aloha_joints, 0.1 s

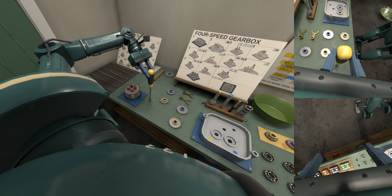R joints 119 -11 64 118 49 101 62, 191 -453 352, 0 0 -100, 0 100 0, 110. L joints 87 82 -83 93 -43 85 -80, 410 344 211, 0 -74 -67, -100 -1 1, 33. Torso joints 403. Base. Head 44 46. Camera 87 56 487, 50 48 -72, 69 -72 0
[1.512, 1.434, -1.450, 1.619, -0.751, 1.477, -1.393, 0.30, 2.083, -0.193, 1.118, 2.061, 0.857, 1.755, 1.085, 1.00, 0.403, 0.000, 0.000, 0.000, 0.767, 0.806]

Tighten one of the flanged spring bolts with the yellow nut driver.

[1.512, 1.431, -1.451, 1.615, -0.748, 1.484, -1.395, 0.00, 2.083, -0.193, 1.118, 2.061, 0.857, 1.755, 1.084, 1.00, 0.403, 0.000, 0.000, 0.000, 0.767, 0.806]
